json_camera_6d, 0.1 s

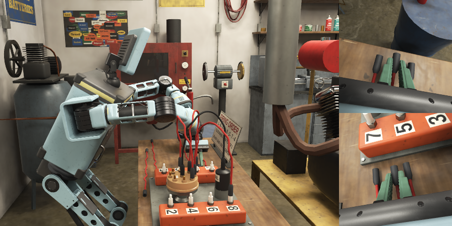R 142 249 1486, 7 85 -53, -100 2 -9, 14. L 104 144 1964, -6 54 84, 100 -3 9, 15. Base. Camera 1407, -1 -98 -22
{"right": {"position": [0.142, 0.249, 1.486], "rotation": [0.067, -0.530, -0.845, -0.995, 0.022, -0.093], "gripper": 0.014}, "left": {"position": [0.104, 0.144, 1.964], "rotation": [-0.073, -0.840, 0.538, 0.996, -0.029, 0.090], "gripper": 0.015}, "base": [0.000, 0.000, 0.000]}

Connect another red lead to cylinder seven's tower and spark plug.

{"right": {"position": [0.117, 0.222, 1.467], "rotation": [0.071, -0.497, -0.865, -0.995, 0.021, -0.094], "gripper": 0.000}, "left": {"position": [0.107, 0.124, 1.938], "rotation": [-0.083, -0.818, 0.570, 0.995, -0.033, 0.098], "gripper": 0.000}, "base": [0.000, 0.000, 0.000]}
